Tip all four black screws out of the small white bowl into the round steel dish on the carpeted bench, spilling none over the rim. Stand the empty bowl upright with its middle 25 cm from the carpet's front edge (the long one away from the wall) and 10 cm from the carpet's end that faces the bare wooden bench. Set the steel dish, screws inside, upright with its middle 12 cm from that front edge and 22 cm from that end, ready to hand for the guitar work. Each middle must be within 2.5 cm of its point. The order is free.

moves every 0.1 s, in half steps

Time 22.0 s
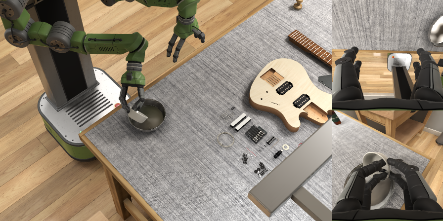C556 R461859496490555417401499511000t518492646i518506646m482506646r482491645e391828563 L514833552500600500425500434126t518574647i518426647m482426647r482574647e462799602

R507500505478484524500i498474485m498475486r499526485
R506500507477484526500i498474485m498475486r498526485
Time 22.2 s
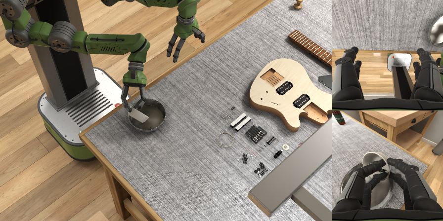C556 R462859496491547412401491505000t518492646i518506646m482506646r482491645e391829564 L514833552500600500425500434126t518574647i518426647m482426647r482574647e462799602

R505498508476486523500i498474485m498475486r498526485
R508498507476486523500i498474485m498475486r498526485
